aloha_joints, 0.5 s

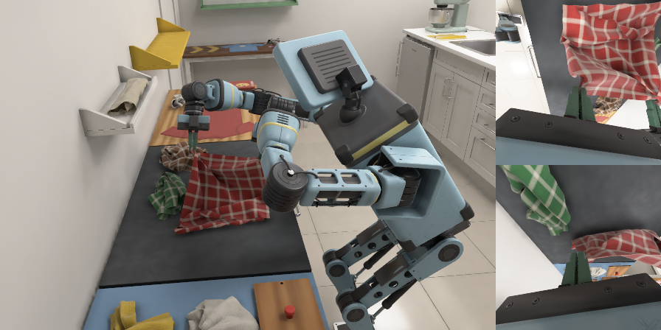R joints 129 26 -71 61 105 -88 122, 662 -122 997, 8 51 -85, -99 -8 -15, 2. L joints 133 17 -70 114 -90 88 0, 423 -43 996, 24 -36 -90, 95 -10 29, 2. Torso joints 295. Base. Camera 529 1168 1600, -4 -88 -46, -100 7 -4
[2.319, 0.298, -1.226, 1.996, -1.574, 1.537, 0.006, 0.02, 2.256, 0.449, -1.231, 1.073, 1.836, -1.539, 2.133, 0.02, 0.295, 0.000, 0.000, 0.000]

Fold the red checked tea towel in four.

[2.335, 0.482, -1.066, 2.073, -1.490, 1.528, -0.212, 0.00, 2.320, 0.475, -1.189, 1.154, 1.831, -1.481, 2.344, 0.00, 0.297, 0.000, 0.000, 0.000]
